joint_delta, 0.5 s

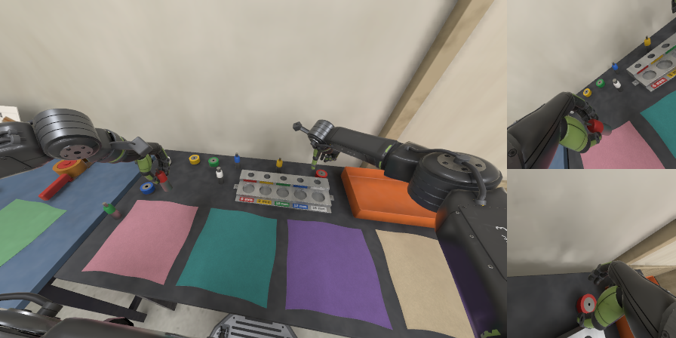R joints 90 17 -104 57 -120 73 -91, 678 -180 923, 1 0 -100, 77 -63 0, 64, tips 15 7 124, 24 86 125, 6 86 126, -10 40 66, -21 39 60. L joints -4 102 14 132 77 -63 51, 398 327 1053, 0 -1 -100, -100 0 0, 17, tips 15 -28 125, 24 -61 125, 6 -58 125, -10 -43 56, -22 -42 51. Torso joints 424. Base. Head 9 43. Camera 105 14 1397, 72 11 -69, 15 -99 0

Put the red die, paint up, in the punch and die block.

R489446502418518608634501t501500500i500500500m500500500r500500500l500500500 L501501501500502499500485t501479493i498511496m500511495r500501500l500500500 B500500500
